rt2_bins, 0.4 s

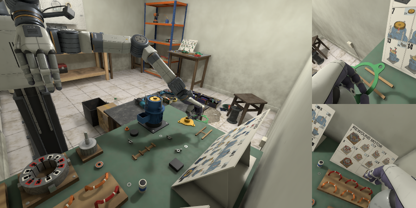R 440 115 387, 0 1 -100, 100 0 0, 96, tips 15 -12 123, 21 106 124, 4 106 125, -13 107 122, -28 104 102. L 530 700 93, 26 -7 -96, -30 -95 -1, 0, tips 18 -36 106, 19 -52 108, 7 -45 63, -10 -43 57, -22 -42 51. Base. Camera 920 115 537, -69 54 -48, 59 81 6

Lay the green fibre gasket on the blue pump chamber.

0 128 128 128 128 128 128 0 128 128 128 128 128 128 128 128 128 128 128 128 128 128 128 79 100 175 127 127 33 255 128 128 128 128 128 128 128 129 129 128 129 129 129 129 129 128 128 128
